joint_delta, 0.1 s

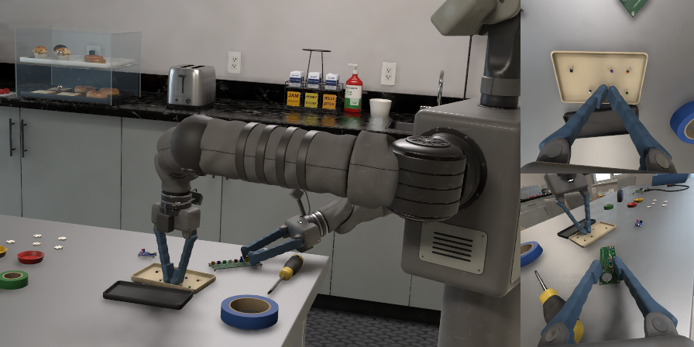R joints 52 54 -80 96 -35 18 -93, 595 -123 25, 47 82 -33, 87 -50 0, 24. L joints 93 16 -113 67 125 -83 -15, 638 98 17, 2 -1 -100, -100 -5 -2, 1. Camera -397 1285 615, 56 -80 -22, -81 -58 5

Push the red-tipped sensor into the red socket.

R490496508492500506490500 L524552497611407593535499
